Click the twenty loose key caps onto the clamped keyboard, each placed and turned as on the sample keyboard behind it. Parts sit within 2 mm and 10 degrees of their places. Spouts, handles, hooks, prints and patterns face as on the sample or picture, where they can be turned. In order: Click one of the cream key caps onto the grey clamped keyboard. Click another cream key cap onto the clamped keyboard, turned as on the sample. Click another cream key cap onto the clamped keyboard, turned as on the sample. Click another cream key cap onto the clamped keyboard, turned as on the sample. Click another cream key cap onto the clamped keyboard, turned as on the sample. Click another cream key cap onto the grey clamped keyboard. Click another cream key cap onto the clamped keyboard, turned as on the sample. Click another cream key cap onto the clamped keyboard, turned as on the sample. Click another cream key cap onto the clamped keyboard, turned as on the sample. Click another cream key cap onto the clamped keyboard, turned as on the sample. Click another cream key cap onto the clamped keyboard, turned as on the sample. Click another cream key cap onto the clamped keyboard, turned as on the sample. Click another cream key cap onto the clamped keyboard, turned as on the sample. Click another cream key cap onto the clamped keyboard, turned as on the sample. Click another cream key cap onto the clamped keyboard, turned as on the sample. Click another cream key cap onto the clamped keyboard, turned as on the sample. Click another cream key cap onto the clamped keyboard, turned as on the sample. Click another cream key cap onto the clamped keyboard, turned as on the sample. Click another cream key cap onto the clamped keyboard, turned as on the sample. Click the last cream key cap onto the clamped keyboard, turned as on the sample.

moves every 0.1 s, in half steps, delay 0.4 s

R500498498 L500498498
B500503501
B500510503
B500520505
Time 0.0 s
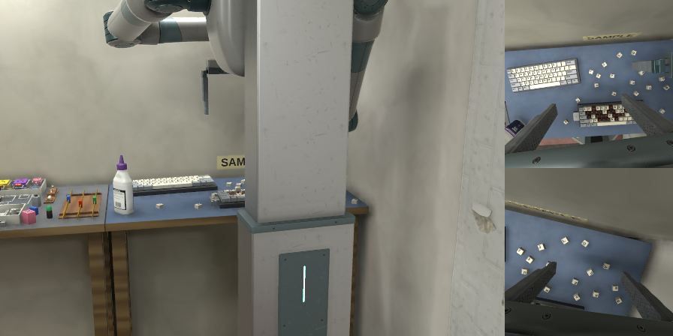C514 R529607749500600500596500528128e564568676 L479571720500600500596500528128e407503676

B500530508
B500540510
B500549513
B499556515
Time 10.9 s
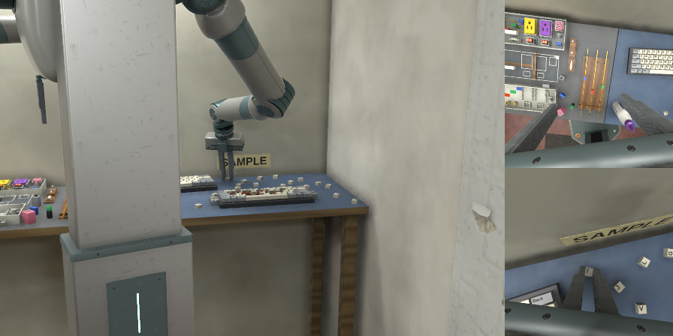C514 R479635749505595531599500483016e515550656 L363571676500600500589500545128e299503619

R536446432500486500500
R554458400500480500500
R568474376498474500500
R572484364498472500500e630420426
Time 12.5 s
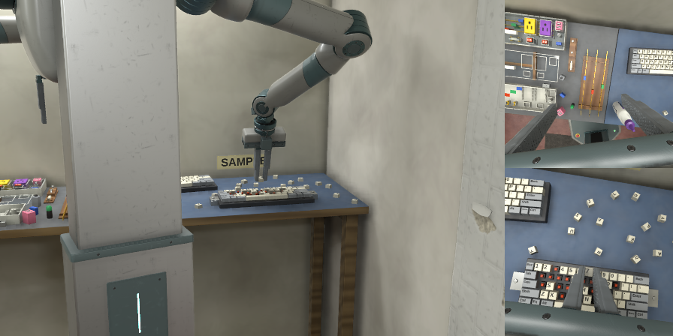C514 R507622698494595531598500520016e563507633 L363571676500600500589500545128e299503619

hold
R500504496
R500512496502500500500
R500516494
R500518494
R500514496
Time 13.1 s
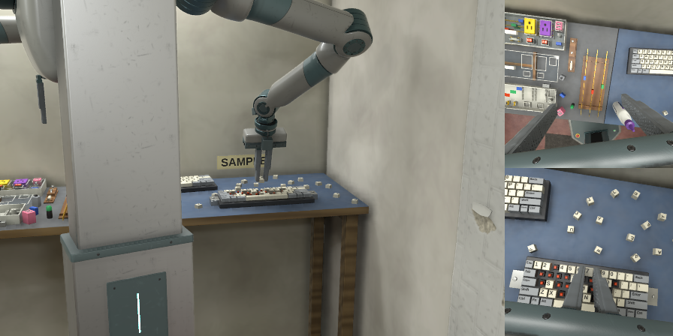C514 R507622697494595530598500520016e563506633 L363571676500600500589500545128e299503619

R500512498
R500512498
R500514496
R500512496
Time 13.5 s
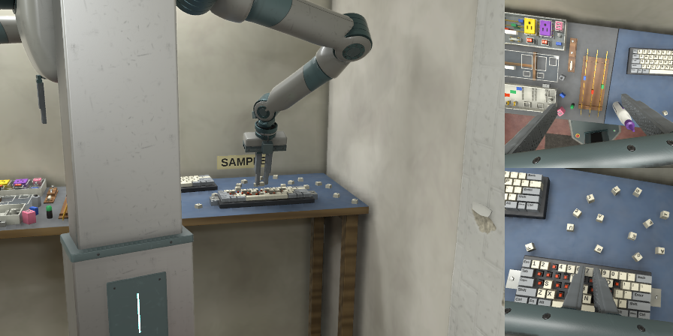C514 R508625697494595531598500520016e563509632 L363571676500600500589500545128e299503619

R500508496
hold
R500500498500500500510
R498498498500500500505
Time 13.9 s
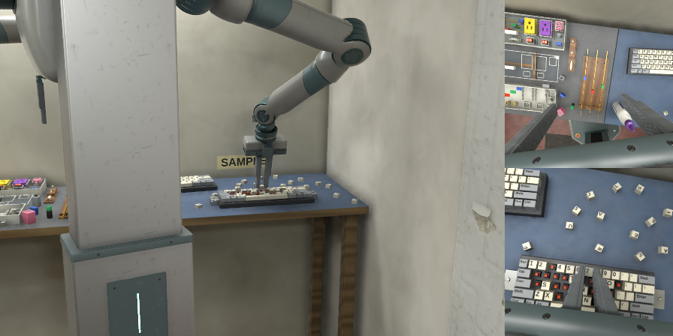C514 R508628697494595531598500520016e562512631 L363571676500600500589500545128e299503619

R498498498
hold
hold
hold
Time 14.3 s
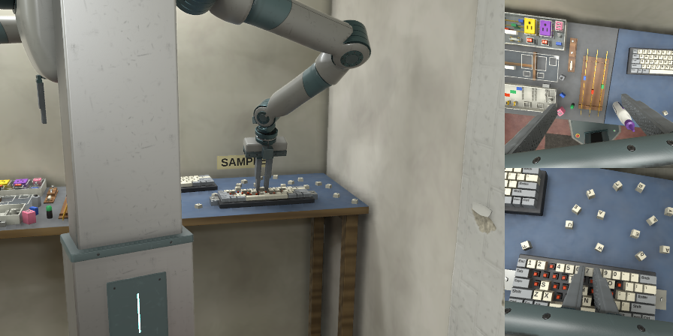C514 R508628697494595531598500520018e562513630 L363571676500600500589500545128e299503619

R500492498
R500488498498500500500
R504490498490500498500
R510494500478500494500
R514498498470500492500
R514498498466500492500
R514498498464500494500
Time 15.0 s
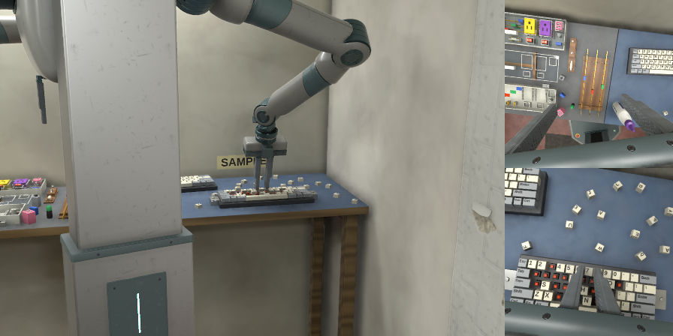C514 R508628697494595530598500520021e562512630 L363571676500600500589500545128e299503619

R512498498466500494500
R506506496476498496500
R502512496
R500518496
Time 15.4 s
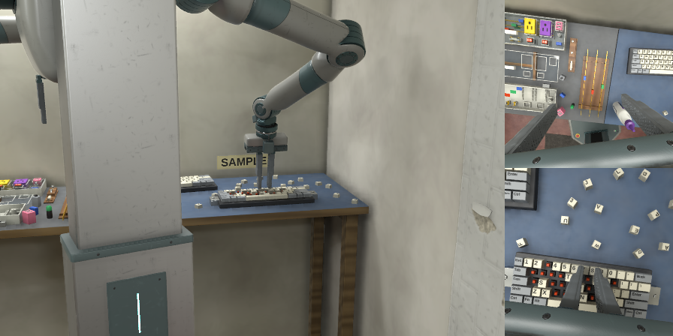C514 R510628697498599514598499520021e560513635 L363571676500600500589500545128e299503619

R500516496
hold
R500516496500502500500
hold
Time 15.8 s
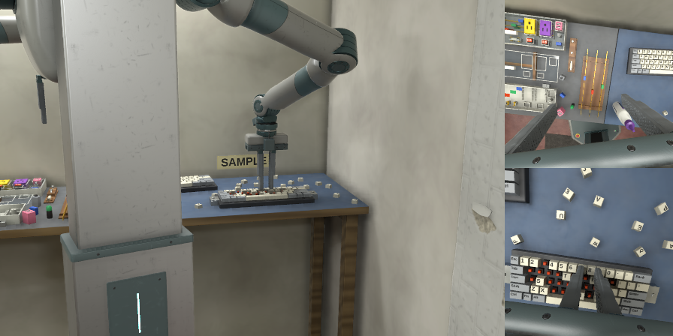C514 R511629697500600500598500521021e556518638 L363571676500600500589500545128e299503619

hold
hold
hold
R500494496
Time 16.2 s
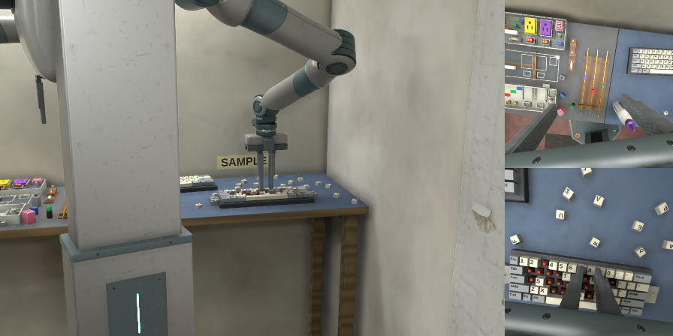C514 R511629697500600500598499521021e556519638 L363571675500600500589500545128e299503619

R502476498500498500504
R512468504500490500500
R524464516502476500500
R548476532500452500500
R570486550500428500500
R586498566500414500500
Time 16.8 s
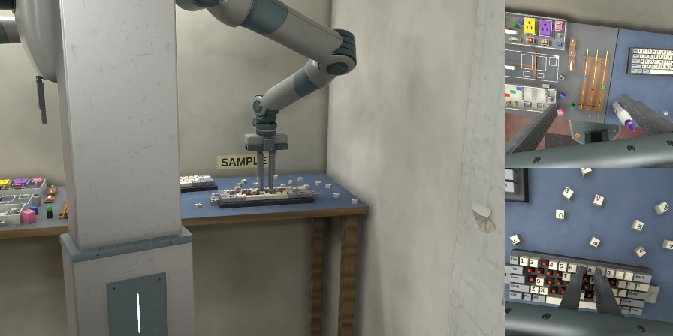C514 R511629697500600500598500521025e556518638 L363572676500600500589500545128e300503619

R590506568500408500500
R576510556502422500500
R556508540502440500500
R532504522502464500500
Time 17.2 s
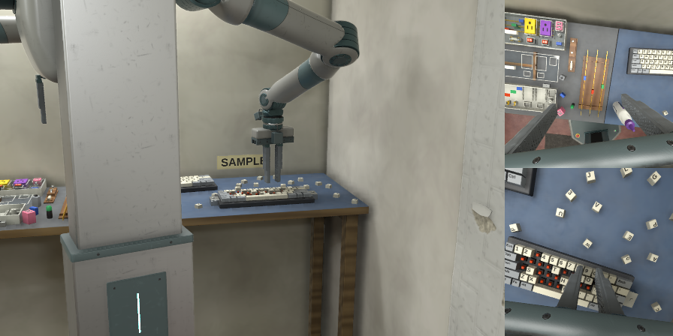C514 R520624703500600500587500549025e557513641 L363571675500600500589500545128e299503619

hold
hold
R500498498
hold
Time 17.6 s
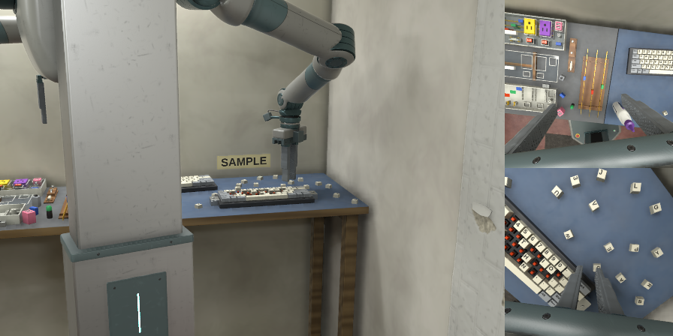C514 R532626712499600500561501579025e555515642 L363571676500600500589500545128e299503619

hold
R502506502500498498503
R504514504
R502526504500496500500
R502534502
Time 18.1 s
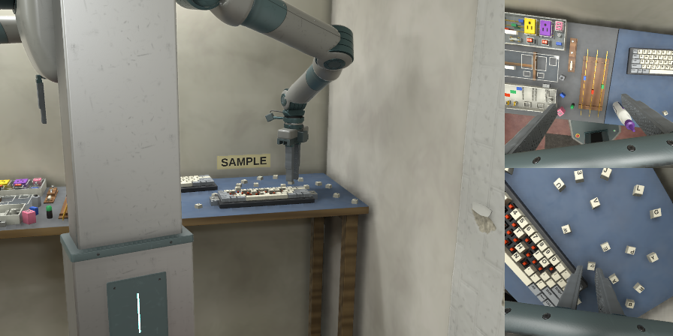C514 R534627714500600500555500584025e555516643 L363571676500600500589500545128e299503619

R500534500
R498528498
R500516496
hold
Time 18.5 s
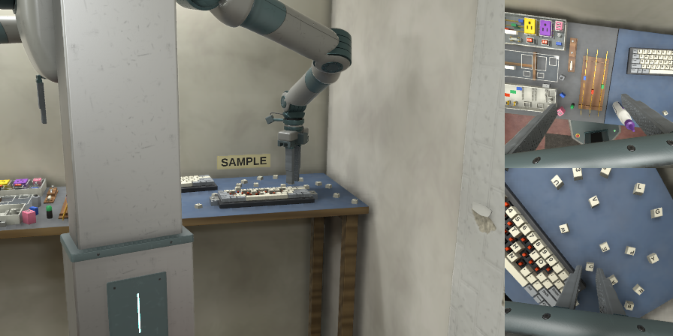C514 R534630715500600500554500584028e552520643 L363571676500600500589500545128e299503619

hold
hold
hold
R500496498502500500483
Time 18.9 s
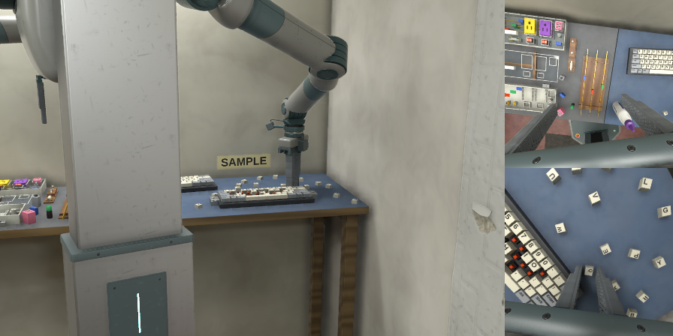C514 R534634715500600500553500585028e551523643 L363571676500600500589500545128e299503619

hold
hold
hold
R498498498500500500494
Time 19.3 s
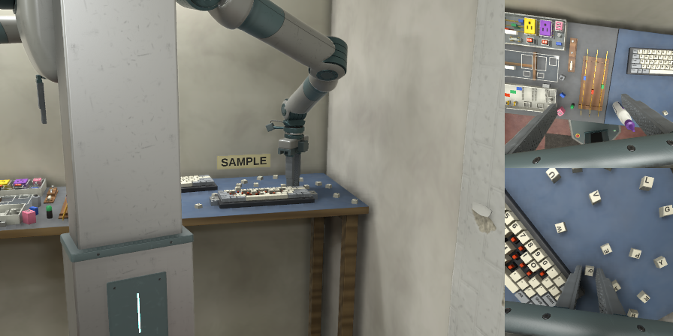C514 R534635715500600500553500585026e551523643 L363571676500600500589500545128e299503619

hold
hold
hold
R500480498
R500462498
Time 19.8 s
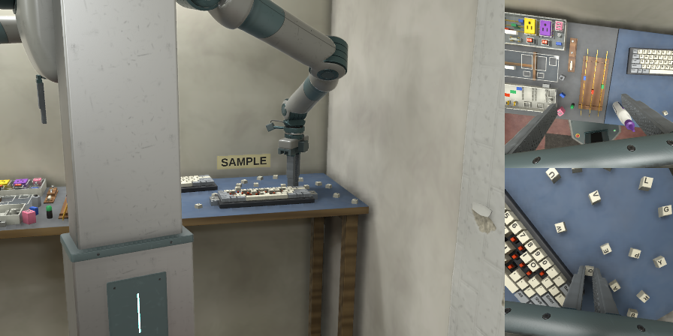C514 R534635715500600500553500585016e551523643 L363571676500600500589500545128e299503619

R500448498
R496446494
R486450488500496500500
R468456478500488500500
R434464462500472500500
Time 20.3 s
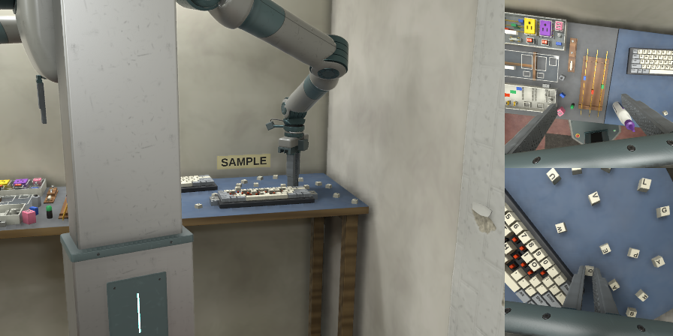C514 R534633715500600501553500585016e552521643 L363571676500600500589500545128e299503619

R404472446500458500500
R380482430498448500500
R372490424498444500500
R366496422498444500500
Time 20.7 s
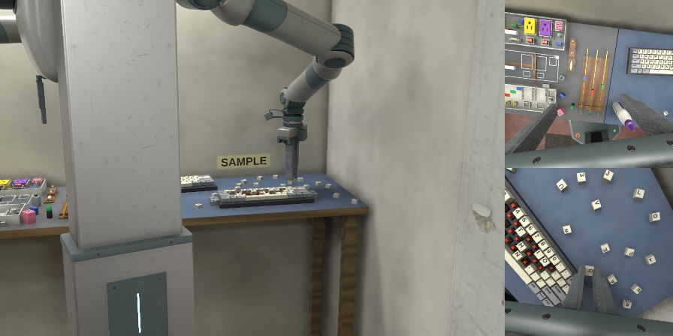C514 R532625714500600501551499586016e555514643 L363571676500600500589500545128e299503619

R366502424500444502500
R368508426500444502500
R376512430500446502500
R400516442500458500500
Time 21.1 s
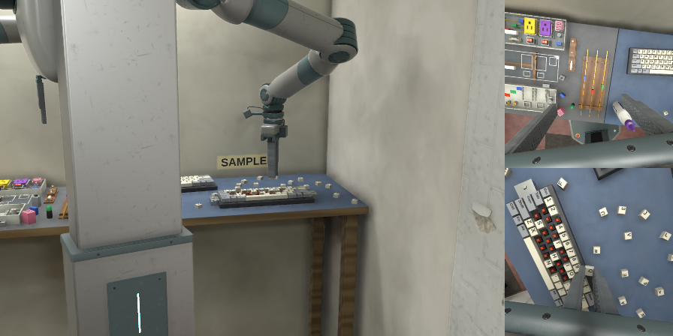C514 R512621702501600501522499598016e556513643 L363571676500600500589500545128e299503619

R430514460500470500500
R462510476
hold
hold
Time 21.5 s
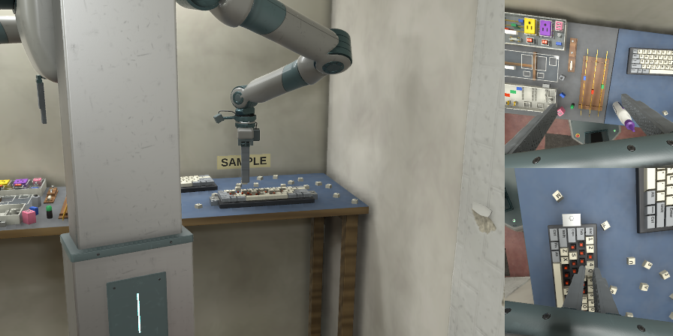C514 R490623690500600501490500599016e551522643 L363571676500600500589500545128e299503619

hold
hold
R500506500
R502514500
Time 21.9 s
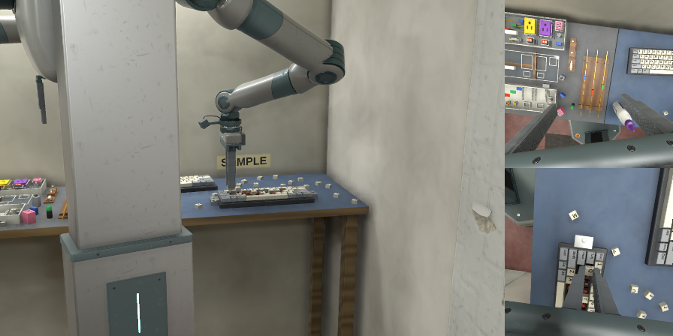C514 R483625687500600501480500598016e549525643 L363571676500600500589500545128e299503619

R502520500
R502520498500498500500
R500514498
R500508498
hold
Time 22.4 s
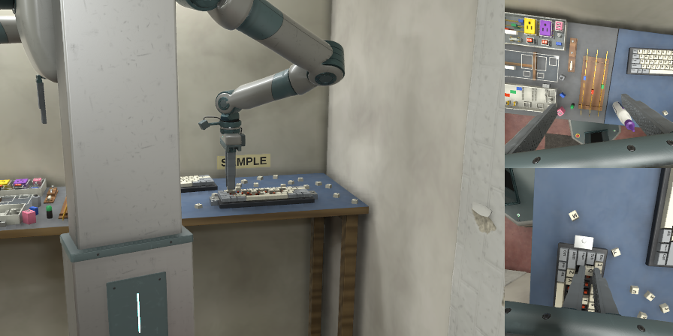C514 R483626687500600500480500598016e549527643 L363571676500600500589500545128e299503619

R500500498500500500510
R500500498500500500505
hold
hold
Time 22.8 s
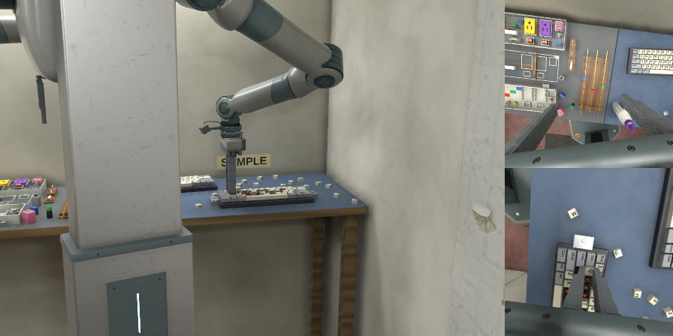C514 R483629687500600500479500598016e548528643 L363571676500600500589500545128e299503619

hold
hold
R500492496
R498488498
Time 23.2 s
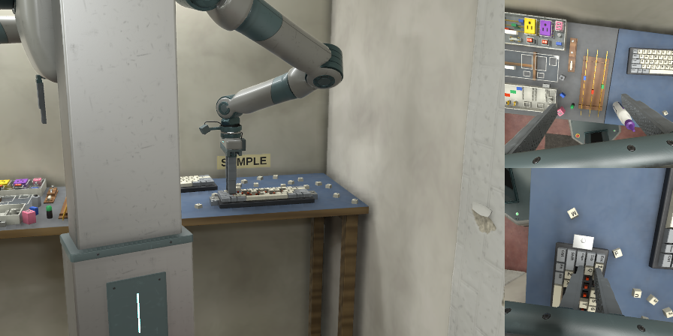C514 R483629687500600500479500598021e548528643 L363571676500600500589500545128e299503619

R496486512
R494490524
R494502522
R496514512
R498518502
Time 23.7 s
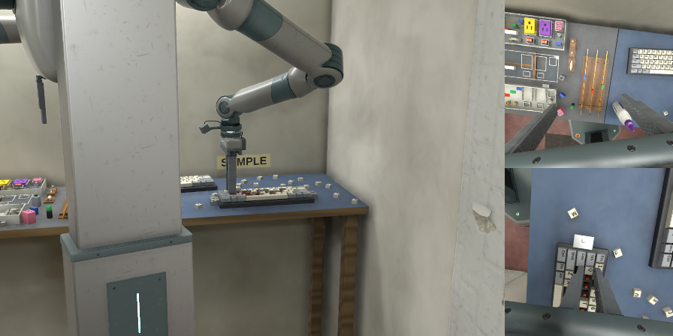C514 R483628688500600500479500598021e548527643 L363571676500600500589500545128e299503619

R500516498
R500514496
R500514496
hold
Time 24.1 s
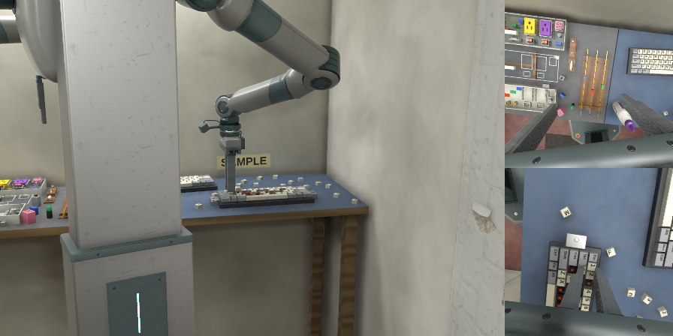C514 R483629691500600500479500598021e546529644 L363571676500600500589500545128e299503619

hold
hold
R500494496
R500476496500504500504
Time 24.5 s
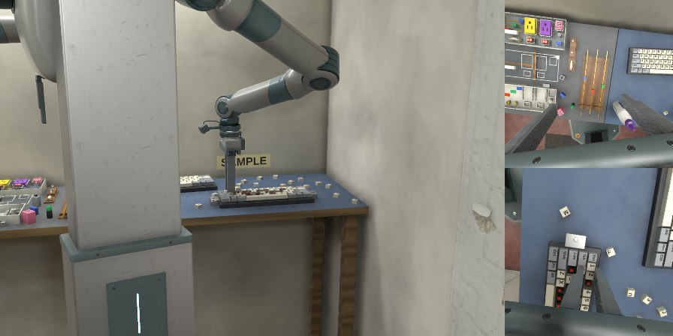C514 R483629691500600501479500598020e546530644 L363571675500600500589500545128e299503619

R494472500500516500500
R486474506500534500500
R470486512500566500500
R456492522500598500500
R450498530500620500500
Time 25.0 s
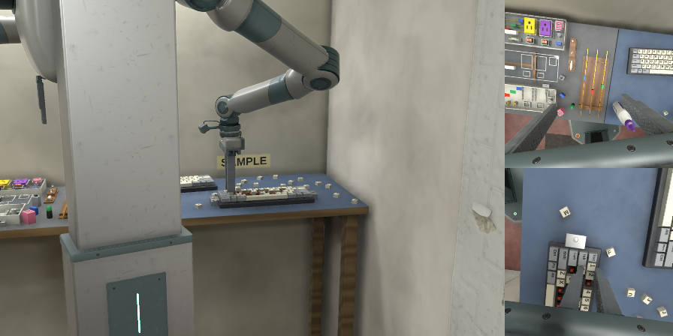C514 R483628691500600500481500598024e547528644 L363572676500600500589500545128e299503619

R450502532500624500500
R458504526500602500500
R470504516500572500500
R484502508500540498500
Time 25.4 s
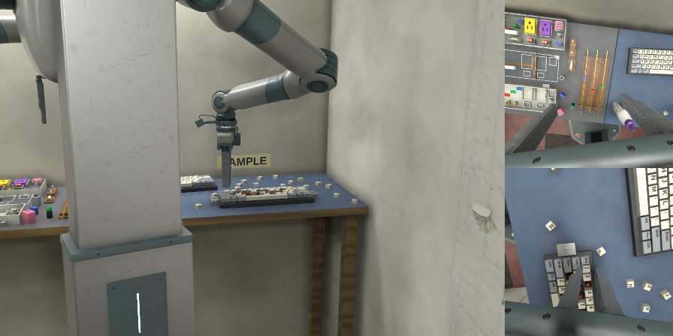C514 R479626693500600500513500599024e544532645 L363571675500600500589500545128e299503619

hold
R498498498502506500500
hold
R500498498
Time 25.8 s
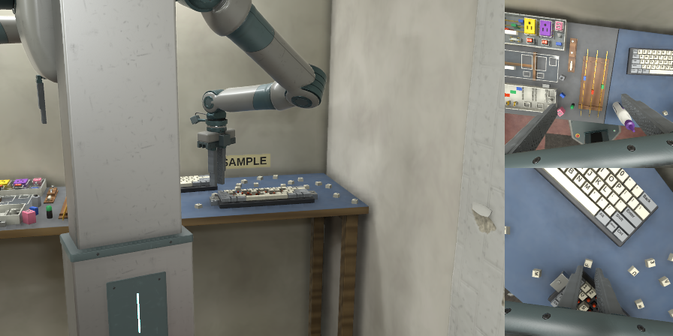C514 R471627699500600500570500571024e535543645 L363571676500600500589500545128e299503619

hold
R494494502500500500505
R486484510
R472464526
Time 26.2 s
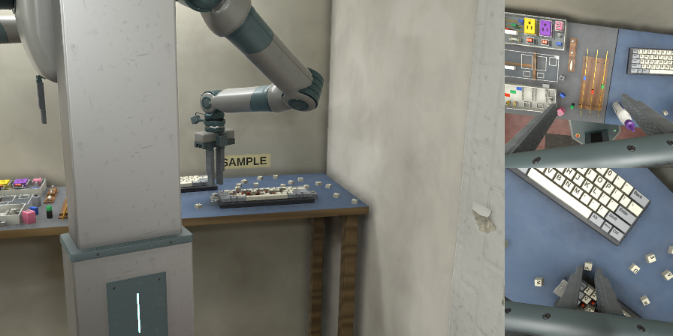C514 R471627699500600500574500567024e535544644 L363571676500600500589500545128e299503619

R454440548
R446432556
R452442548
R468462528
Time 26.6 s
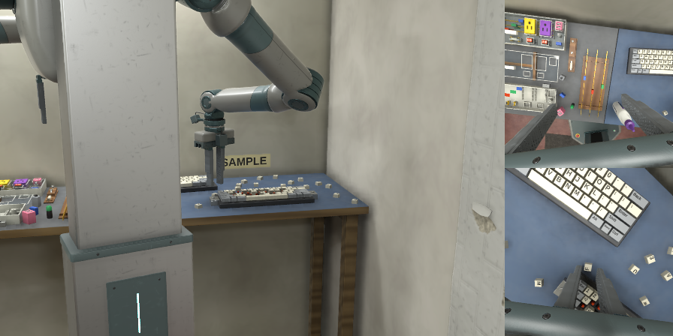C514 R470626700500600500574500567029e534544645 L363571676500600500589500545128e299503619

R486478512
hold
hold
hold
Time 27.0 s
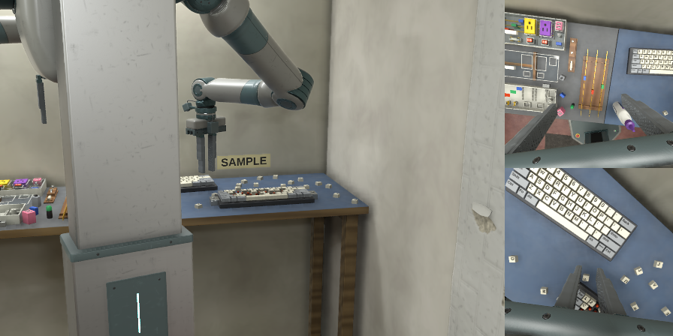C514 R461616709500600500574500567029e526544653 L363571676500600500589500545128e299503619

hold
hold
hold
R508508490500500500494
